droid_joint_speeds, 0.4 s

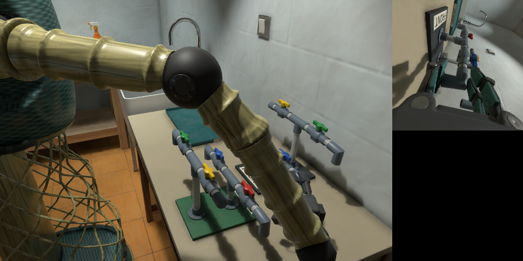R joints 90 28 0 58 -99 96 122, 855 -373 101, 29 96 1, 0 -1 100, 53. Torso joints 752. Base. Camera 450 -968 653, 15 86 -48, 98 -18 -2

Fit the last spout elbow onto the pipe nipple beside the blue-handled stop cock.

[-0.05, 0.01, 0.03, -0.05, 0.02, 0.05, 0.04, 0.61, 0.000, 0.000, 0.000, 0.000]
